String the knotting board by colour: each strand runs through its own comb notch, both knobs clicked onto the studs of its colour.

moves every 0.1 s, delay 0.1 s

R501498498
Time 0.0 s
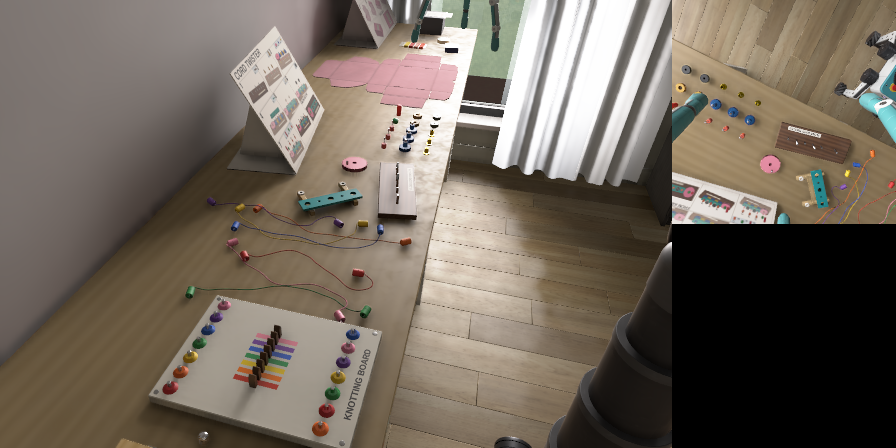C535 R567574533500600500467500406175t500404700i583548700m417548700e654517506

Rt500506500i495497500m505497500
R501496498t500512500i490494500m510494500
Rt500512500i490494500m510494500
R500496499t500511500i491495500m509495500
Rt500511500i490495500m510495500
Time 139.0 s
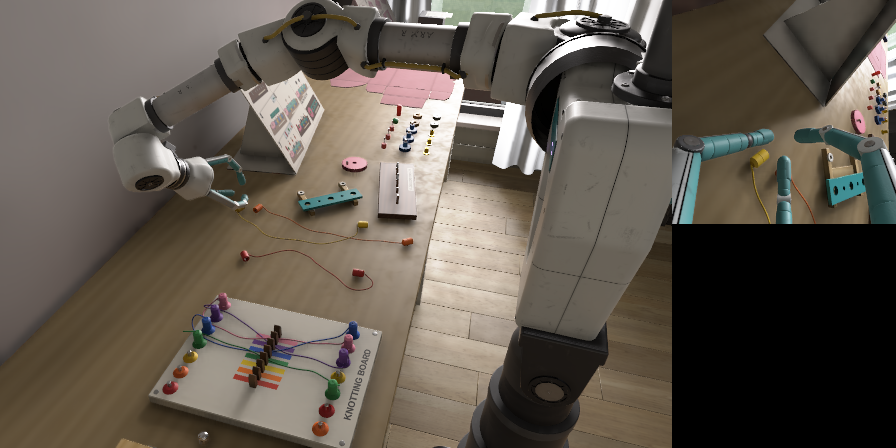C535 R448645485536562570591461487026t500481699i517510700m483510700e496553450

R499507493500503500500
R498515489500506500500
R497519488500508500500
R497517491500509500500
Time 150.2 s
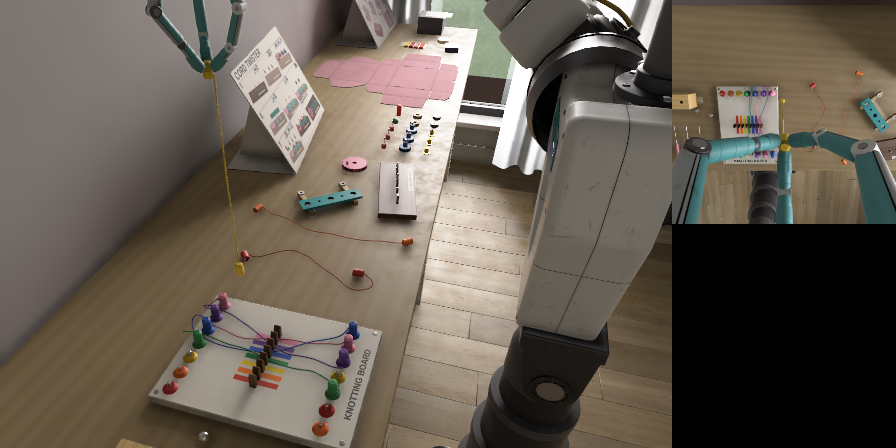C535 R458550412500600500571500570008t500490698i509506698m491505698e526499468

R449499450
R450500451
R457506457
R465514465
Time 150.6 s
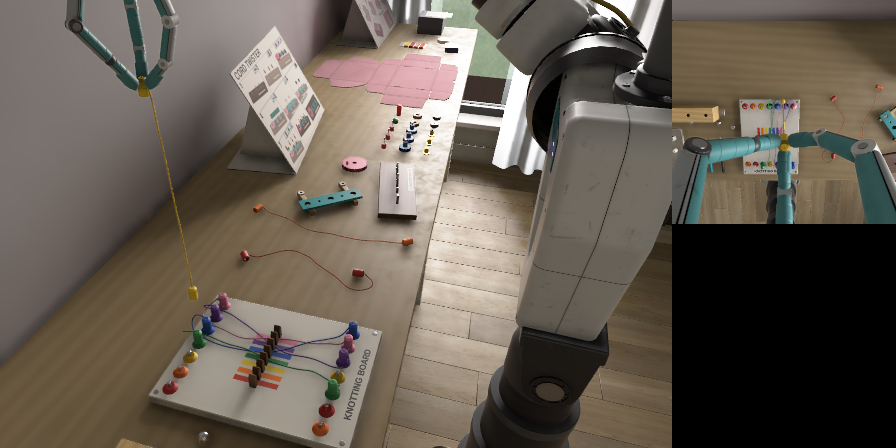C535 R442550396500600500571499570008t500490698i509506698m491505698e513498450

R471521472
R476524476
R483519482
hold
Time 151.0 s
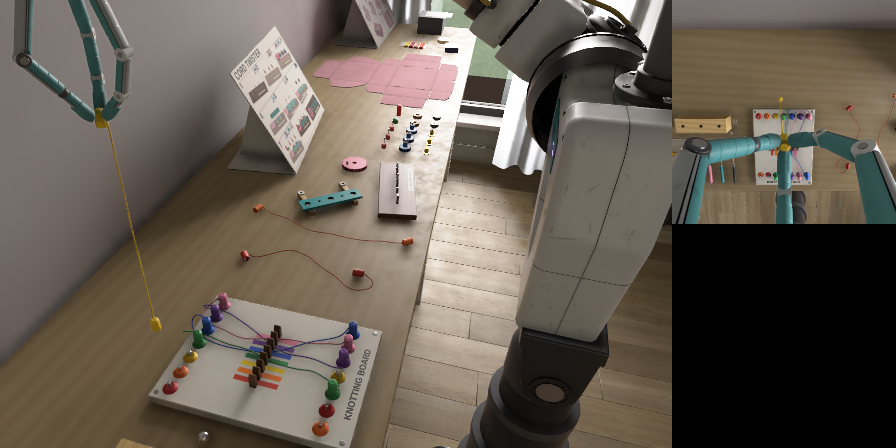C535 R432557387500600500571500570008t500490698i509506698m491505698e505502438

hold
hold
hold
R493509491
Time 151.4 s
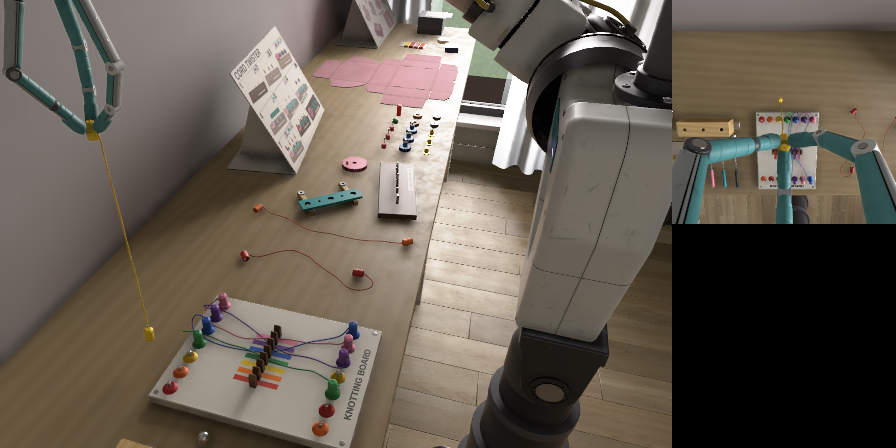C535 R430559386500600500571500570008t500490698i509506698m491505698e503504436

R486519485
R486527485
R490530490
R490534497
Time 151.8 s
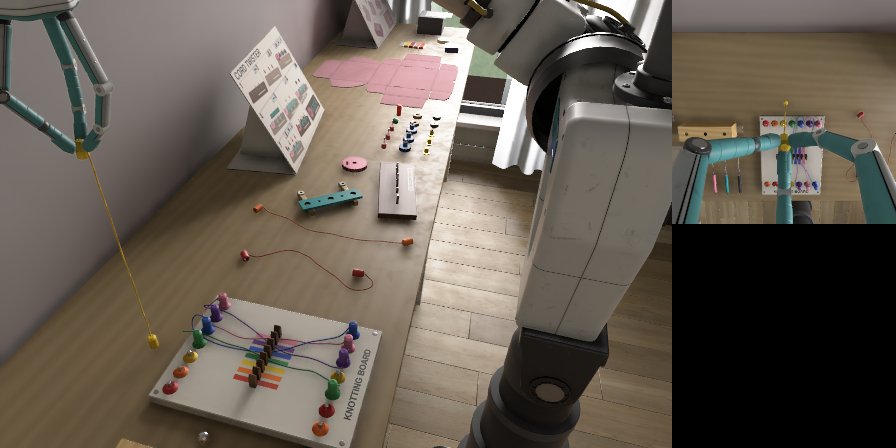C535 R427565382500600500571500570008t500490698i509506698m491505698e500507432

R486538502
R480546505
R476553504501500500500
R478559501
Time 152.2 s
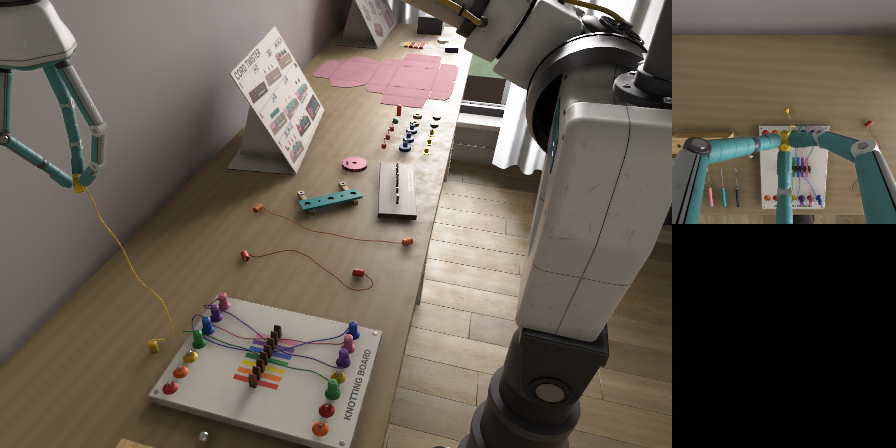C535 R422577383500600500572500570008t500490698i509506698m491505698e497513432

R482562497
R488563493
R495563489
R503563485
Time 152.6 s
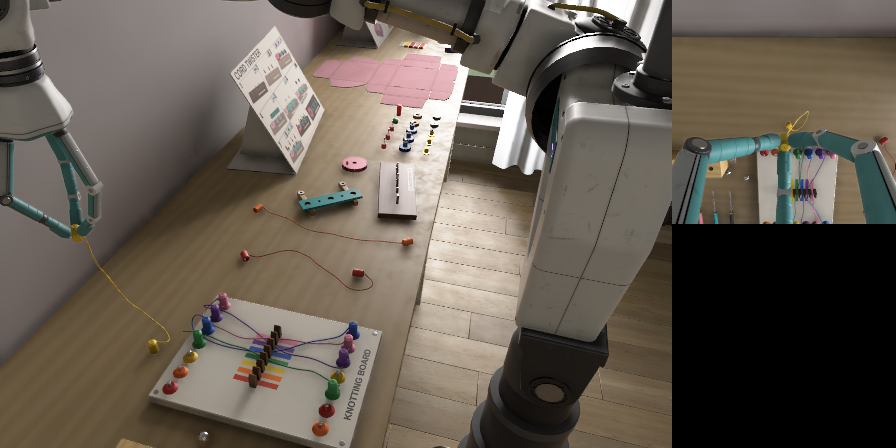C535 R416597382500600501571499570008t500490698i509506698m491505698e493524429

R511562483500500500500e494526501
R521558485
R532554487
R542547492500500500500
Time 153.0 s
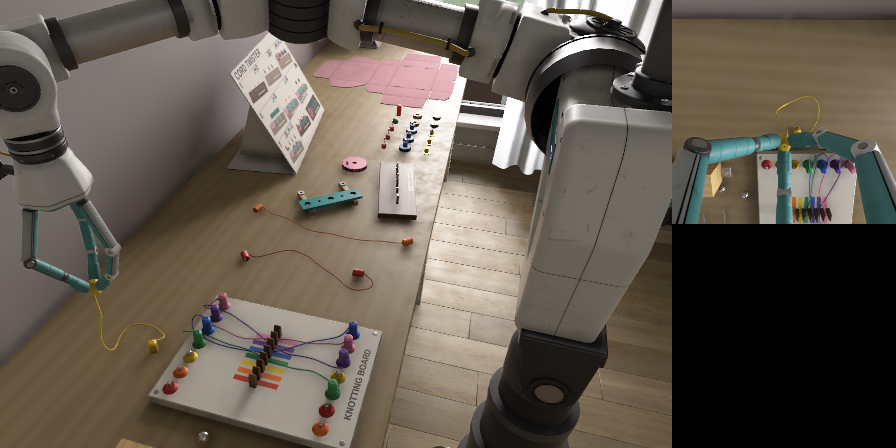C535 R419617378500600501571499570008t500490698i509506698m491505698e491532429

R550542494
R554539497
R554538498
R546535498501500499500
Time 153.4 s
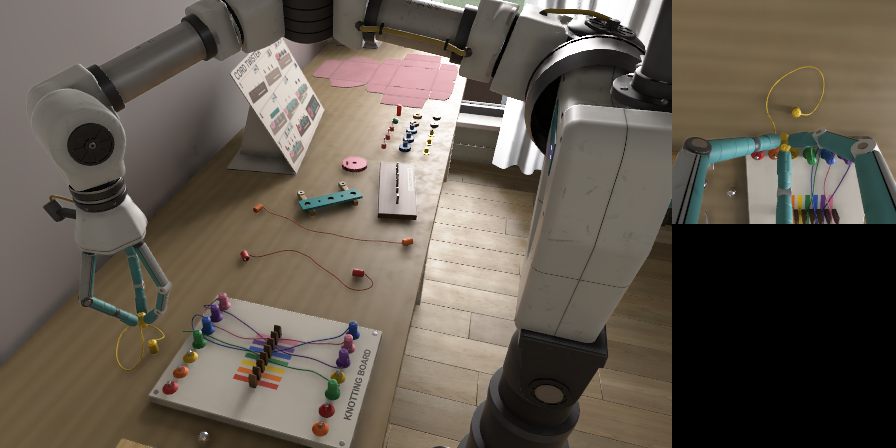C535 R435631377500600501571499570008t500490698i509506698m491505698e493535438

R536532497
R524525497
R515518497
hold
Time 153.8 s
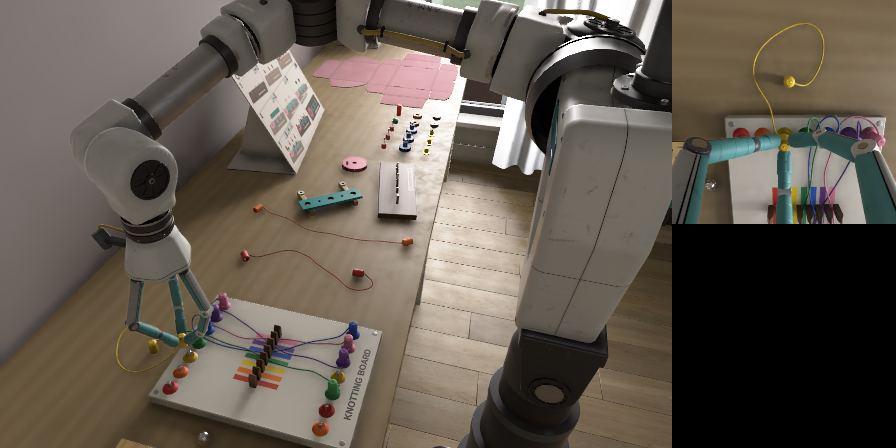C535 R446641377501600502571498570008t500490698i509506698m491505698e494537443

hold
hold
hold
R500501499t500516494i478487490m522487490
R500503498501500500500t500521492i473484487m527484486
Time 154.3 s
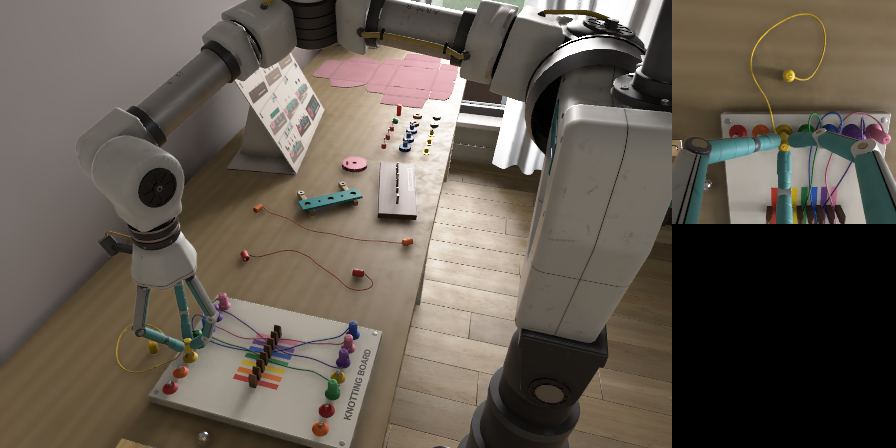C535 R447643376501600502572498570008t500490698i509506698m491505698e494539443

R500504498t500521491i472484486m528483485
R500504498
R501504499
R501505499
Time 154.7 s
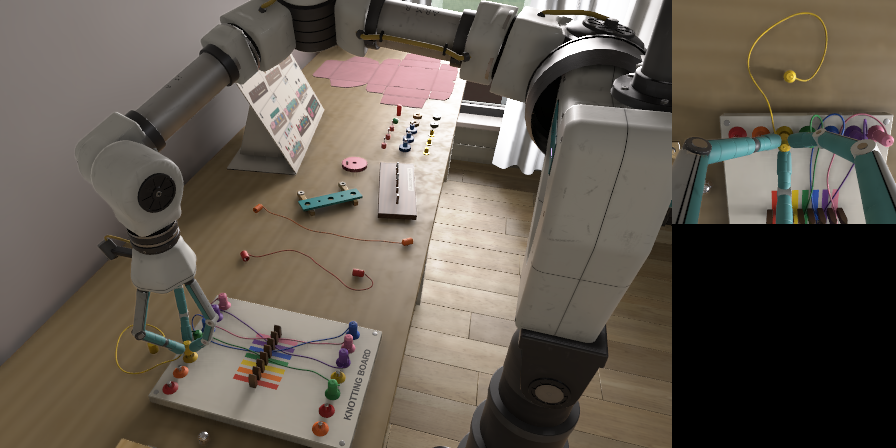C535 R447644376501600503572497570007t500490697i509506698m492505698e493539442

R501508500
R501510500
R502511500
R502513500
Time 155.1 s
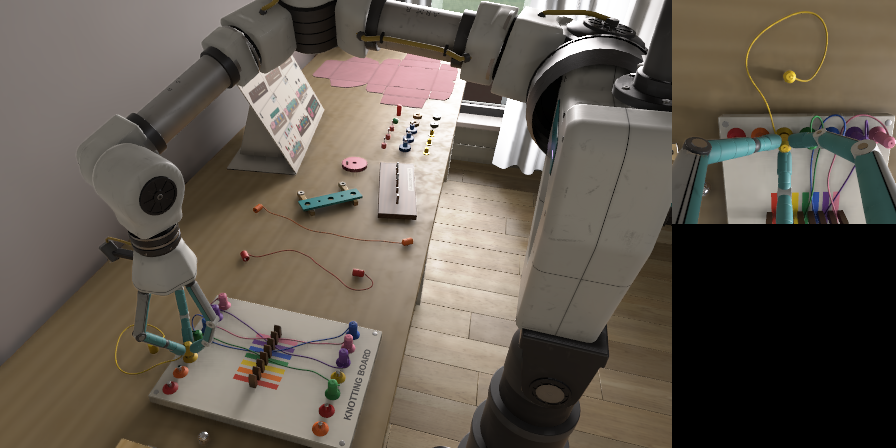C535 R447645376501600503572497570007t500491697i509506698m492505698e493540442

R502515500
R501516500
R502514500
R502513500
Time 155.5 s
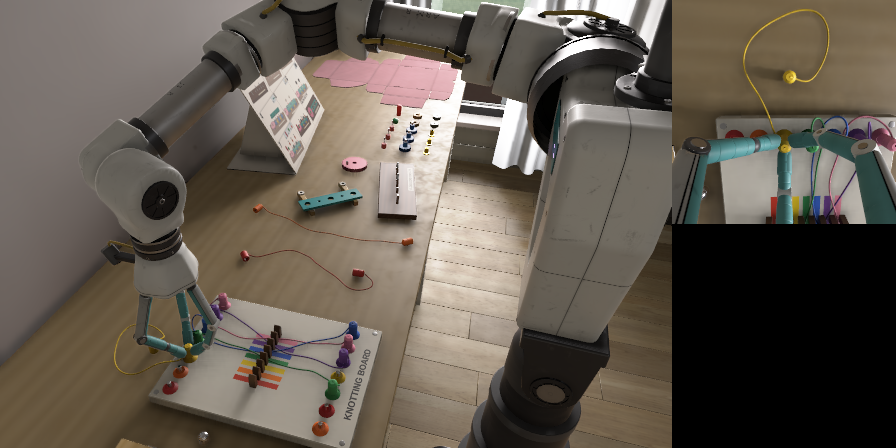C535 R446647377500600503572498570007t500490697i509506698m492505698e493541442

R501509499
R501504499
R501500499
R501498499
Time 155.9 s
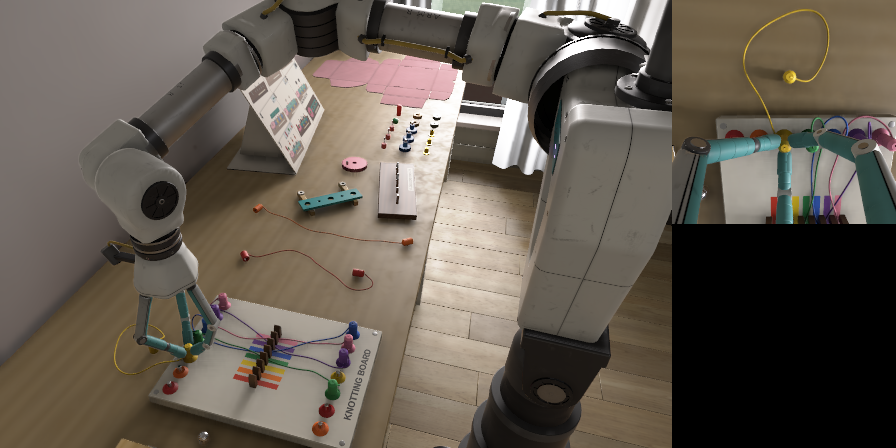C535 R446647377501600503572498570007t500490697i509506698m492505697e493541442

R501497499
hold
hold
R501499498m527484486
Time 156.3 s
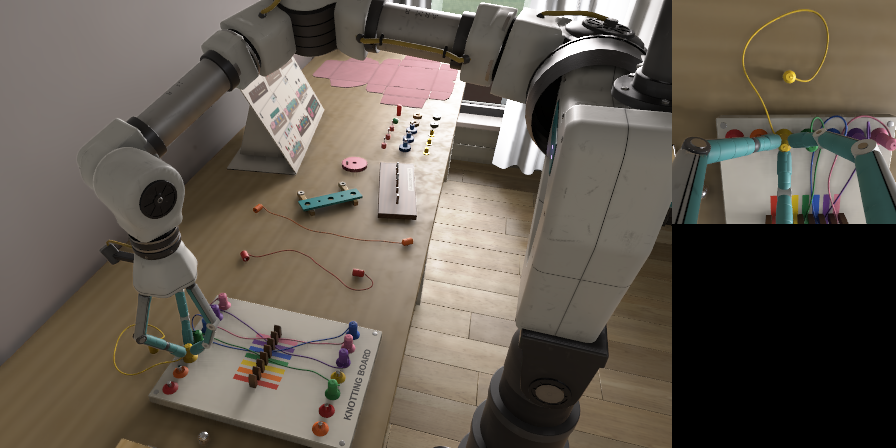C535 R446646377501600503571497570007t500490697i509506698m492505698e493541442

Rt500514495i480488491m520488491
Rt500503500i494496498m506496498
R501498498t500495502i504502501m495502501
R501495498t500494502i505503501m494503501
R500491499t500493501i505503501m493503501
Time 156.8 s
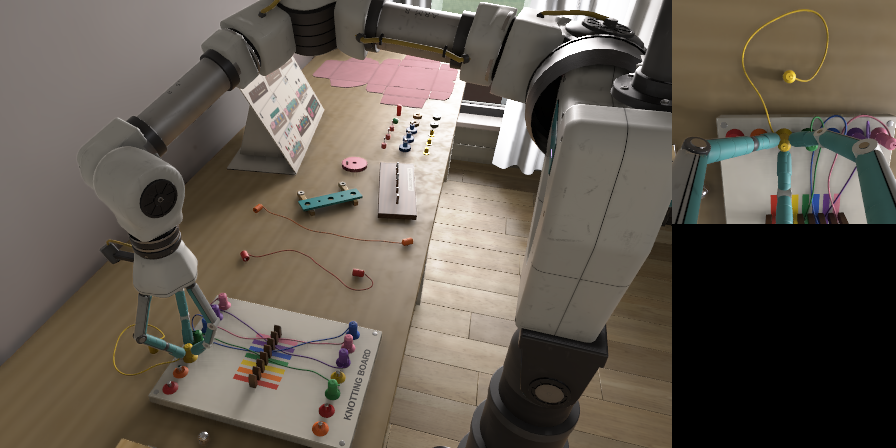C535 R447646376501600503572497570013t500487699i512507699m489506699e493541442

R497485501t500494501i505503501m494503501
R492481503499500500500t500497500i503501500m497502500
R478482508m499501500
R465487513499500501500e499502497
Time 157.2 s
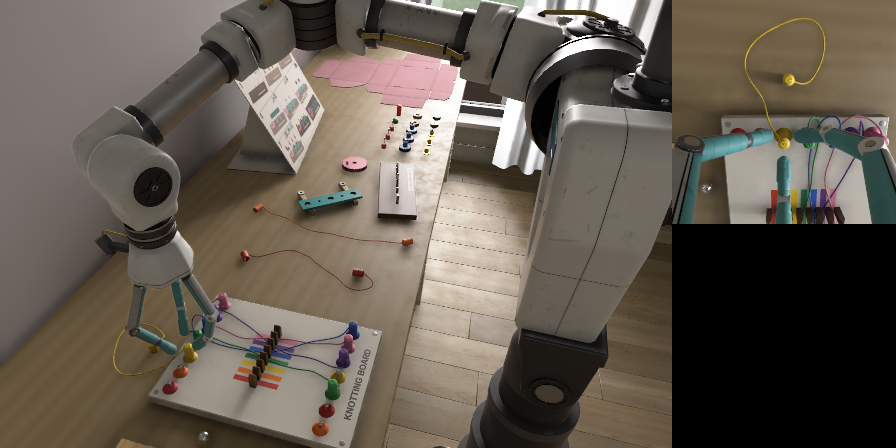C535 R445642377501600502571498570026t500480700i517510699m483510699e494539443

R459498516499500501500e496511493
R462510515e495517491
R474517511499500501500e495519493
R484518507
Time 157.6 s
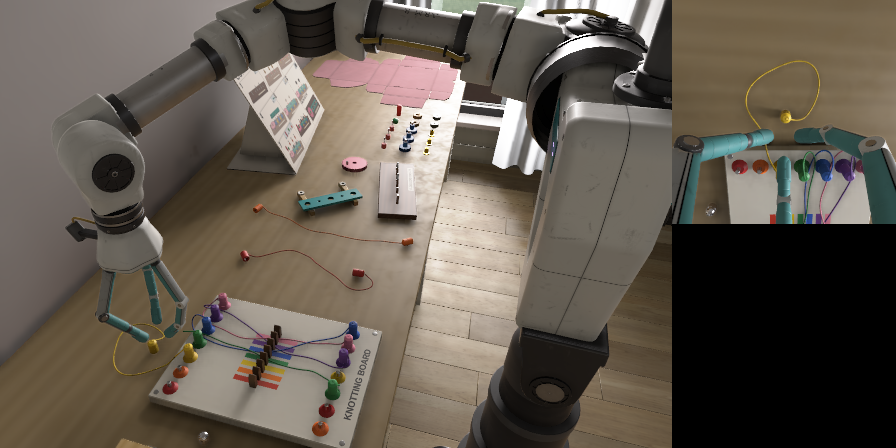C535 R433642382501600501571499570026t500480699i517509699m483510699e493541441

R493512502
hold
hold
hold
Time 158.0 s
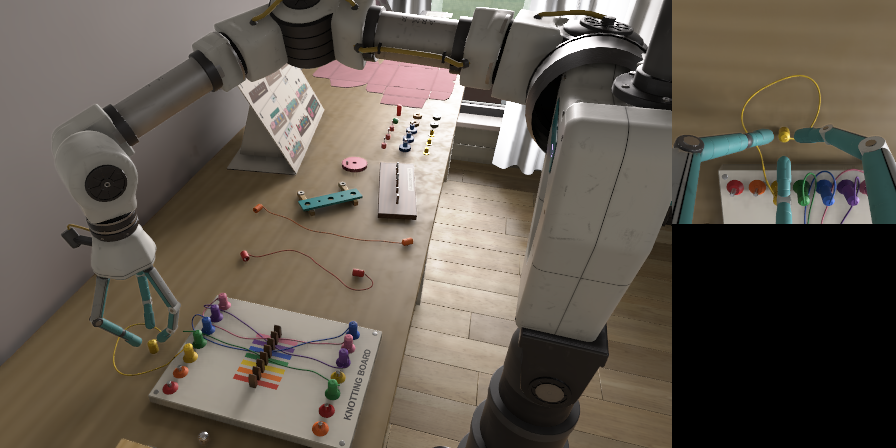C535 R430646383500600500571500570026t500480699i517509699m483510699e492545440

R501500499
hold
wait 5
R501505499
R501510499t500503500i498499500m502499500
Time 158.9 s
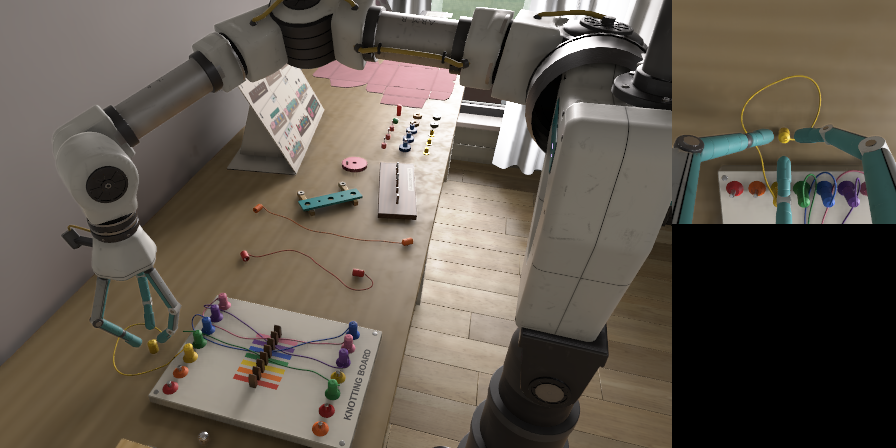C535 R430646383500600501571500570026t500480699i517509699m483510699e492545440

R501513499t500503499i496498499m504498499
R500513499t500508498i489494497m511494497
R500510499t500501500i499500500m501499500
R500507499t500506499i494497498m506496498
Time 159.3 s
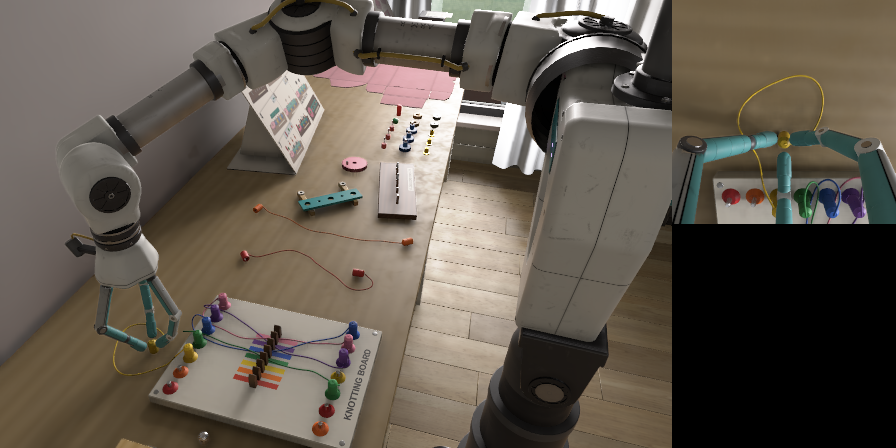C535 R430650383500600501571500570011t500487698i510506697m490506698e492547440

Rt500497501i506503502m495503502
hold
Rt500495501i506503502m495503502
Rt500503501i497499501m503498501
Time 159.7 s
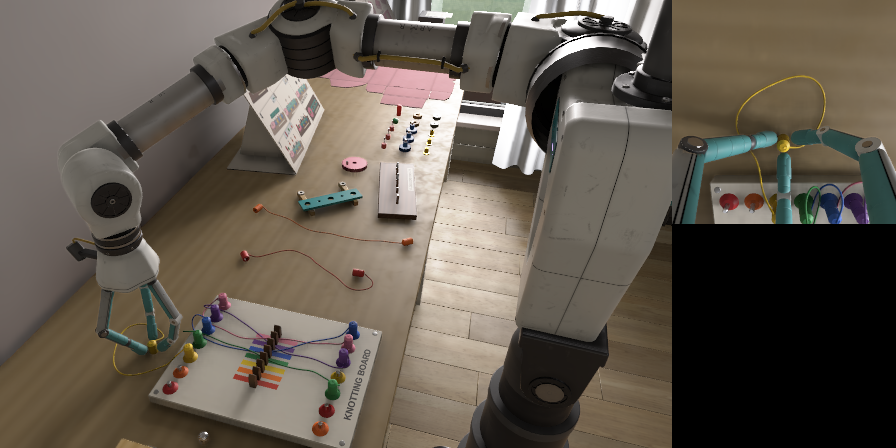C535 R430652383500600501571500570020t500484699i515508699m486508699e492548439

Ri496498500
Rt500505500i495497500m505497500
Rt500504499i496497499m505497498
Rt500509497i489493496m512493495
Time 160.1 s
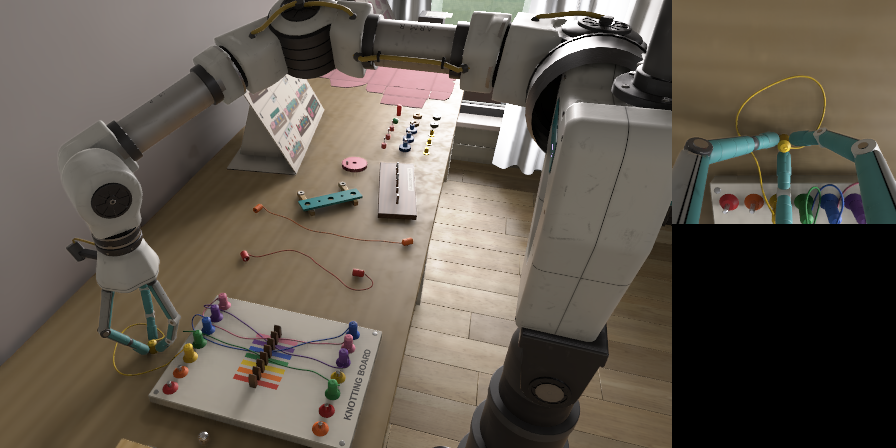C535 R430652383500600501571500570012t500488700i511506700m490506700e492548439

Rt500514494i483490492m518490492
R501498499t500514494i482490492m518490492
R501497499m518489492
R502494499i482490492
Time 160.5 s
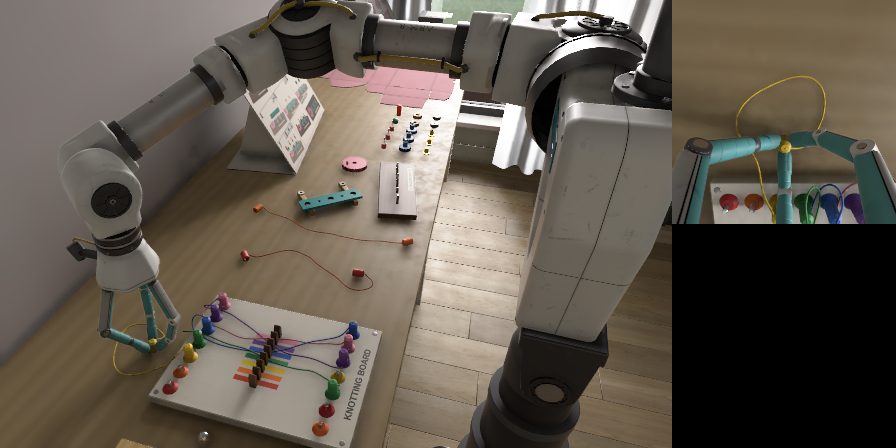C535 R430651383500600501571500570008t500490698i510506699m491506699e492548439

R503490499t500513496i481489492
R506481497m519488491
R510471496t500514495i481489491
R520467492t500515494m520488491
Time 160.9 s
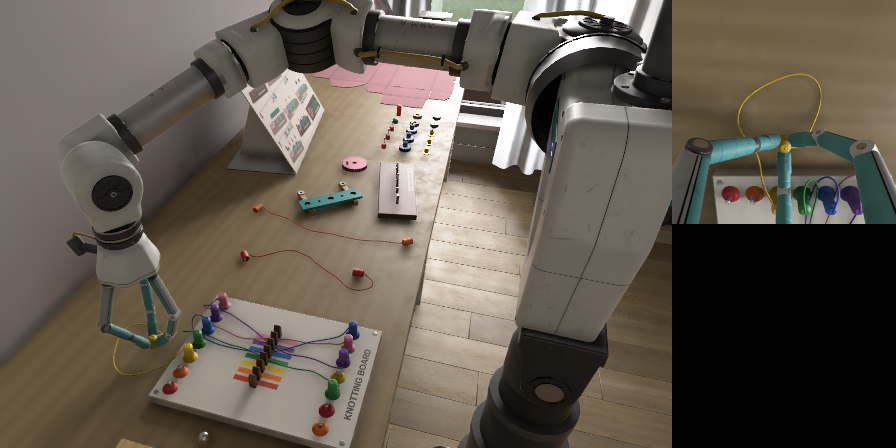C535 R431648383500600500571500570008t500490699i509505699m491505699e492546440

R533471488i480489491
R545480485
R553489484
R557496485e509483514
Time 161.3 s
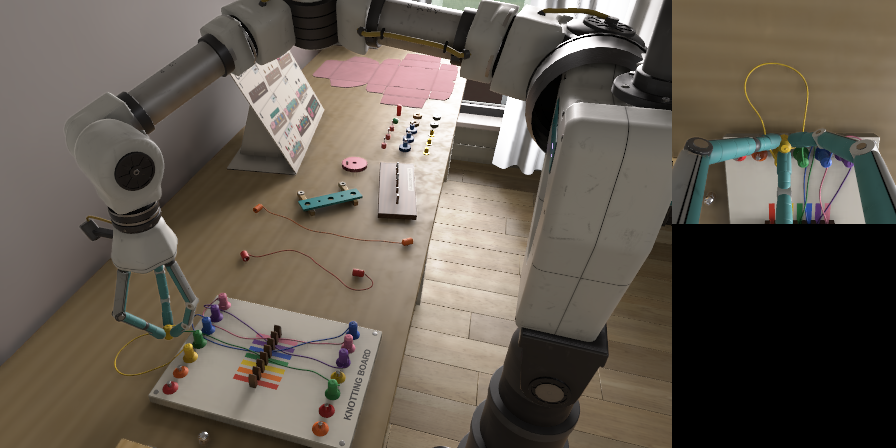C535 R441640379499600500571500570008t500490698i509506699m491505699e494539444

R558499486
R558501486
R558501487
R557501487
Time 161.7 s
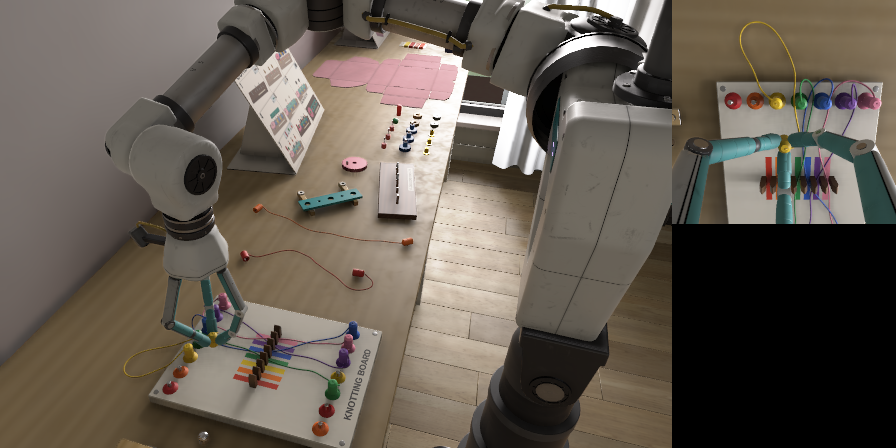C535 R459639376499600501571500570008t500490698i509506699m491505699e497533448

R554501488
R546501490
R535501492
R524501494
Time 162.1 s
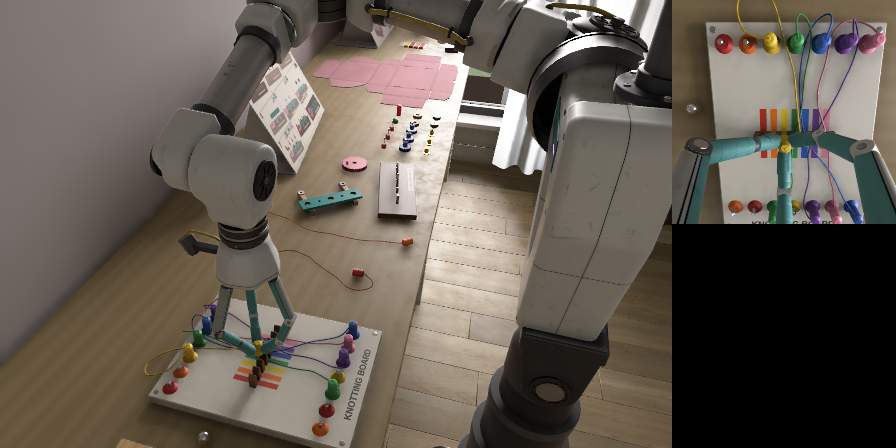C535 R476640372499600501571500570008t500490698i509506699m491505699e498531450

hold
R506499497500500499500
hold
R501499499
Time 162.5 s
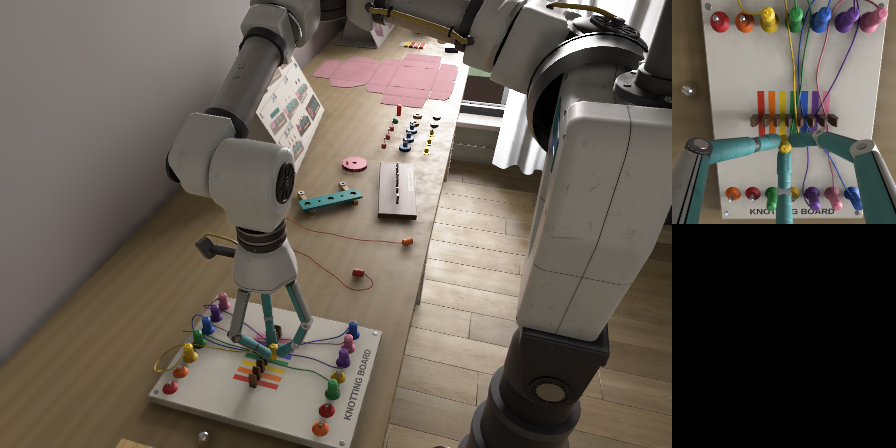C535 R480640372500600501571500570008t500490698i509506699m491505699e498530449

hold
hold
R501493497e501494499
R501488495
R500489490
